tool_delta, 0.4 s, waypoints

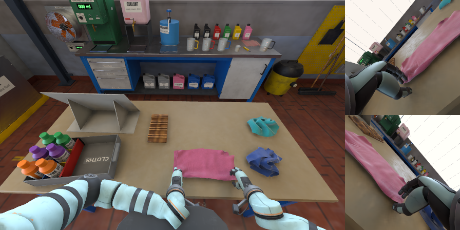R 276 632 204, 0 96 29, 1 -29 96, 24, tips 13 21 104, 17 58 105, 3 57 105. L 23 632 206, 0 96 29, 0 29 -96, 19, tips 13 -23 105, 18 -56 105, 3 -55 105. Base. Head 0 45. Camera 1504, 0 72 69, 100 0 0

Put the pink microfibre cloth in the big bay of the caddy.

R500496498502500500515t500492500i500508500m500508500 L500504498498500500519t500511500i500490500m500489500 B500500500
